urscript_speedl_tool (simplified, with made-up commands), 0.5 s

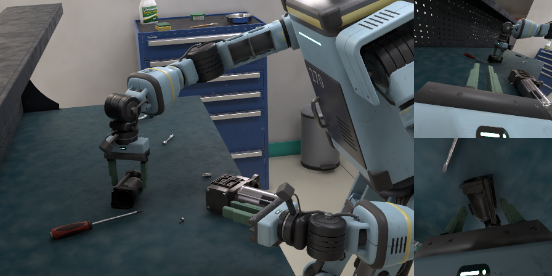R -240 644 1453, -1 100 2, -97 -2 25, 76. L 23 556 1091, -81 -1 59, 59 0 81, 18. Base. Camera 697, -2 34 94, 100 5 0

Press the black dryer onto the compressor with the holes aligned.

right: speedl(in_tool([0.001, -0.001, 0.031, 0.00, 0.00, 0.00]), a=5)
right: rq_move(80)
left: speedl(in_tool([0.000, 0.000, 0.000, 0.00, 0.00, 0.00]), a=5)
left: rq_move(214)
set_base([0.000, 0.000, 0.000])
